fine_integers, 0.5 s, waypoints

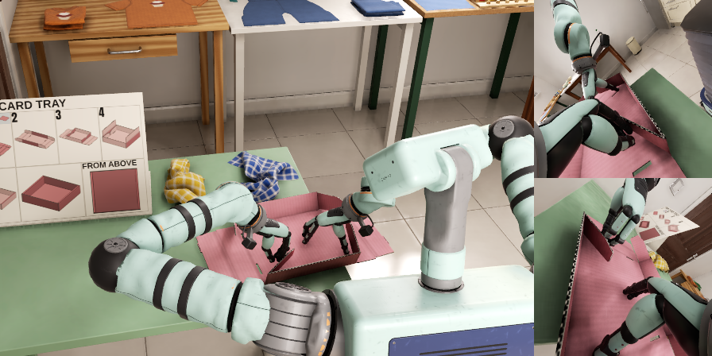R 527 58 14, 1 1 -100, 51 86 1, 81, tips 13 -11 103, 18 89 104, 3 90 106. L 467 189 44, 0 0 -100, -31 95 0, 2, tips 13 -32 104, 18 -47 105, 4 -47 105. Base. Camera -542 397 972, 81 -15 -57, -16 -99 3
52654,5774,1432,8256,30246,151,8060,1312,-1059,10325,1786,8899,10428,336,8963,10558,46731,18905,4363,4929,-30980,-13,165,1250,-3247,10392,1763,-4654,10524,354,-4690,10528,0,0,0

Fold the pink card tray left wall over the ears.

52505,5649,945,8282,30341,-72,8060,1324,-1054,10334,1695,8881,10404,377,8590,10684,46108,23656,6300,4938,-31063,33,4378,1245,-1079,10474,1761,-6791,10521,351,-6801,10526,39,5,0
